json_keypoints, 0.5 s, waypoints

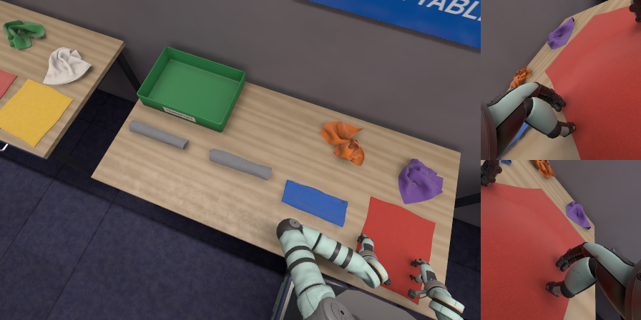R 335 -133 12, 0 0 -100, 100 0 0, 31, tips 12 18 104, 18 62 105, 4 62 105. L 342 76 13, 0 0 -100, -100 0 0, 32, tips 12 -17 104, 18 -62 105, 3 -61 105. Base. Camera 128 501 1122, 32 13 -94, 38 -92 0
{"right": {"points": [334.3, -133.0, 132.5, 309.1, -133.4, 12.4, 360.5, -133.2, 12.6], "thumb": [12.5, 17.6, 104.3], "index": [17.6, 61.6, 105.3], "middle": [3.8, 61.7, 105.0]}, "left": {"points": [341.3, 76.3, 132.8, 315.5, 76.4, 12.7, 367.5, 76.4, 12.8], "thumb": [12.3, -17.0, 104.4], "index": [17.8, -61.6, 104.9], "middle": [3.3, -61.5, 105.0]}, "base": [0.0, 0.0, 0.000]}

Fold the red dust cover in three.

{"right": {"points": [339.0, -133.3, 131.1, 319.2, -133.7, 11.1, 359.2, -133.5, 11.1], "thumb": [13.1, 23.5, 104.4], "index": [17.5, 55.0, 105.3], "middle": [3.8, 55.1, 105.0]}, "left": {"points": [346.0, 76.7, 130.3, 325.4, 76.7, 10.3, 366.9, 76.8, 10.3], "thumb": [12.2, -22.0, 104.4], "index": [17.8, -56.3, 104.9], "middle": [3.3, -54.9, 105.0]}, "base": [0.0, -0.2, 0.000]}
